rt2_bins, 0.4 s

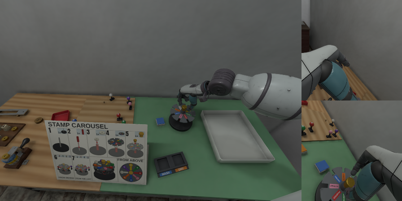R 600 -314 161, 1 0 -100, 91 40 1, 23, tips 21 28 153, 22 89 155, 9 55 92. L 537 504 559, 54 -55 -64, -69 -72 5, 83, tips 21 14 152, 22 -126 154, 8 -54 93. Base. Head -13 45. Camera 178 -18 677, 69 -16 -71, -22 -97 0

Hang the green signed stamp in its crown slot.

0 133 161 137 146 134 121 205 128 128 128 128 128 128 128 128 128 128 128 128 128 128 128 76 128 128 128 128 128 128 128 128 128 128 128 128 128 128
